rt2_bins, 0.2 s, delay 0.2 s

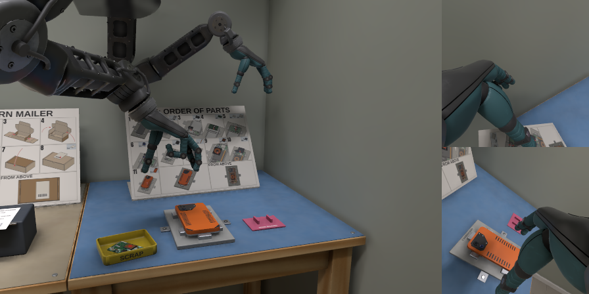R 102 -16 159, 0 0 -100, 100 -1 0, 96, tips 15 -12 123, 24 106 124, 6 106 126, -10 40 66. L 402 220 329, 0 0 -100, -100 0 0, 96, tips 15 12 123, 21 -106 124, 4 -106 125, -13 -107 122. Base. Camera -23 -805 368, 30 93 -20, 95 -30 1

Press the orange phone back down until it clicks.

1 128 128 128 128 128 128 1 128 128 128 128 128 128 128 128 128 128 128 128 128 128 128 128 128 128 0 128 128 128 128 128 128 128 128 128 128 128 128 128 128 128
